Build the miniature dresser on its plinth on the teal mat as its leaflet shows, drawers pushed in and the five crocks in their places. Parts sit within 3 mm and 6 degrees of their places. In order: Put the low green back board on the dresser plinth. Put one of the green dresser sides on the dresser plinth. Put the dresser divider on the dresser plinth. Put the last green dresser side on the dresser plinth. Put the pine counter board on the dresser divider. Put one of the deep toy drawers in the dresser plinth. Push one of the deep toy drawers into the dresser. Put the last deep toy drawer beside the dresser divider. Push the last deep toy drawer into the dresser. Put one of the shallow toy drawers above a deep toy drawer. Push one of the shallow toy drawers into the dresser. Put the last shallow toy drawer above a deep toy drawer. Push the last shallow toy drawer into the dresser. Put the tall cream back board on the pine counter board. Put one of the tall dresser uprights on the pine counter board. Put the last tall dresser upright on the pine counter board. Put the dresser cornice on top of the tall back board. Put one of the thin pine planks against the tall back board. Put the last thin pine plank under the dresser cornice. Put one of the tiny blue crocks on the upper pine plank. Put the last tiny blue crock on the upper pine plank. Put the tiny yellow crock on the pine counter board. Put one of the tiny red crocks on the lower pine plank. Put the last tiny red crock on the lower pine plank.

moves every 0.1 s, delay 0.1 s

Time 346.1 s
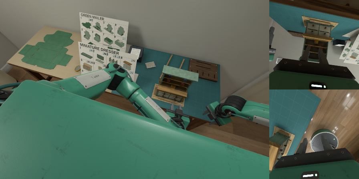C563 R601680296500600500537500407050e652570241 L554662311526552581405500531030e471616327

hold
hold
hold
hold
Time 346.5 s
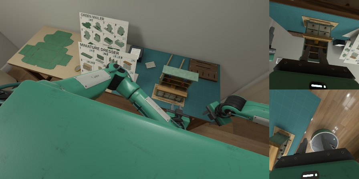C563 R601680296500600500537500407050e652570241 L554662311526552581405500531030e471616327

done
